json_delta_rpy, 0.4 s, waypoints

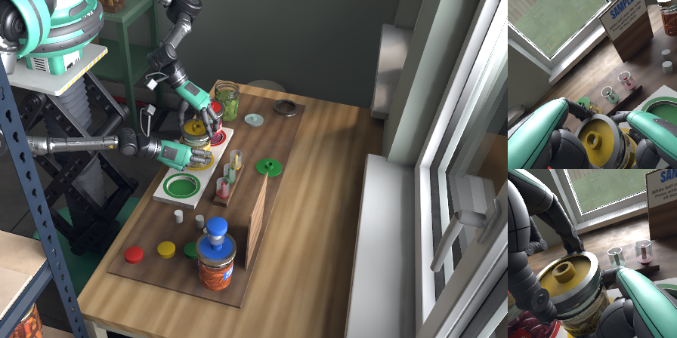R 418 -36 63, 22 80 -56, 96 -26 0, 73, tips 15 3 124, 24 91 125, 6 91 125, -10 43 56, -22 42 51. L 419 -31 148, 1 0 -100, -100 10 -1, 84, tips 15 1 125, 24 -99 126, 5 -97 126, -10 -40 60, -21 -40 54. Base. Camera 806 -1079 963, -14 74 -65, 97 25 7

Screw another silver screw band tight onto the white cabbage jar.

{"right": {"position": {"x": 0.1, "y": 0.2, "z": 0.3}, "rotation": {"roll": 0.0, "pitch": -0.1, "yaw": 0.1}, "grip": 0.60, "thumb": {"thumb_x": 1.0, "thumb_y": 21.4, "thumb_z": -1.1}, "index": {"index_x": -1.1, "index_y": -10.9, "index_z": 0.0}, "middle": {"middle_x": 1.0, "middle_y": -9.4, "middle_z": -1.0}, "ring": {"ring_x": -0.1, "ring_y": 0.3, "ring_z": -0.1}, "little": {"little_x": 0.4, "little_y": 0.0, "little_z": -0.1}}, "left": {"position": {"x": -1.7, "y": 3.9, "z": -1.7}, "rotation": {"roll": 0.1, "pitch": 0.5, "yaw": -47.1}, "grip": 0.72, "thumb": {"thumb_x": 1.5, "thumb_y": -34.2, "thumb_z": -1.9}, "index": {"index_x": -1.4, "index_y": 13.7, "index_z": 2.2}, "middle": {"middle_x": 1.0, "middle_y": 15.2, "middle_z": -0.3}, "ring": {"ring_x": 0.0, "ring_y": -1.4, "ring_z": -3.2}, "little": {"little_x": -0.2, "little_y": -1.4, "little_z": -2.5}}}
